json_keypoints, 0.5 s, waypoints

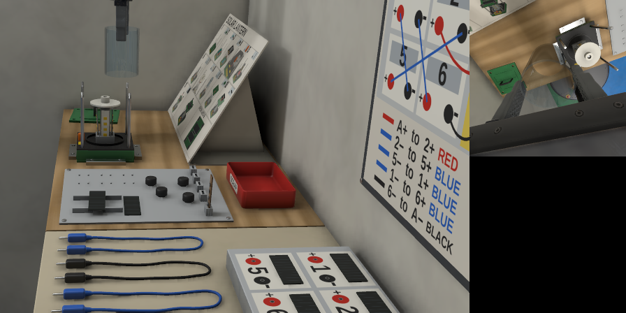R 476 115 1046, 1 1 -100, -10 -100 -1, 72. Base. Camera 425 -1413 1283, 19 93 -31, 98 -18 7
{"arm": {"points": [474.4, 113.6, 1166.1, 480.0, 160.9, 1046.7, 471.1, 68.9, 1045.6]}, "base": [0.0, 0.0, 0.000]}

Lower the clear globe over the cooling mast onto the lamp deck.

{"arm": {"points": [441.1, 26.7, 1159.5, 441.3, 67.9, 1039.5, 441.7, -14.6, 1039.6]}, "base": [0.1, 0.0, -0.001]}
